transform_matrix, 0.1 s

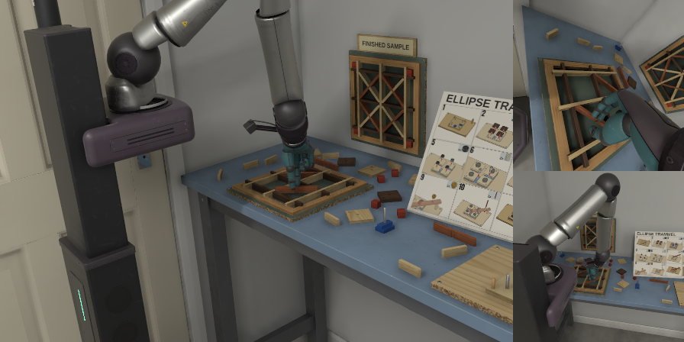R 406 -91 934, -6 -6 -100, 71 70 -8, 15, tips 15 32 125, 23 61 125, 6 62 126, -10 41 66, -21 39 60. Base. Camera -475 -1225 1508, 53 78 -35, 81 -59 -8
matrix: -0.706 0.706 -0.056 0.406 0.708 0.704 -0.057 -0.091 -0.001 -0.080 -0.997 0.934; gripper: 0.015; thumb: 0.015 0.032 0.125; index: 0.023 0.061 0.125; middle: 0.006 0.062 0.126; ring: -0.010 0.041 0.066; little: -0.021 0.039 0.060
base: 0.000 0.000 0.000

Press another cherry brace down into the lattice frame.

matrix: -0.706 0.706 -0.057 0.406 0.708 0.704 -0.059 -0.092 -0.002 -0.082 -0.997 0.923; little: -0.021 0.039 0.059
